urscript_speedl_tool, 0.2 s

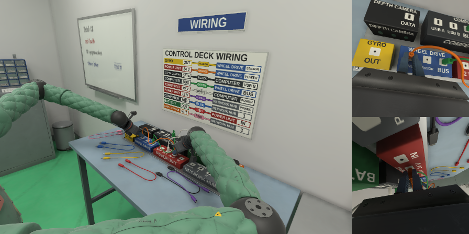R 21 523 878, -43 73 52, -77 1 -64, 11. L -200 524 1070, 50 71 50, 70 0 -71, 12. Base. Camera 587, 1 34 94, 100 -4 0

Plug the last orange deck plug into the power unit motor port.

speedl(in_tool([0.001, -0.004, 0.004, 0.00, 0.00, 0.00]), a=5) # right
rq_move(255) # right
speedl(in_tool([-0.003, 0.000, 0.004, 0.00, 0.00, 0.00]), a=5) # left
rq_move(255) # left
set_base([0.000, 0.000, 0.00])
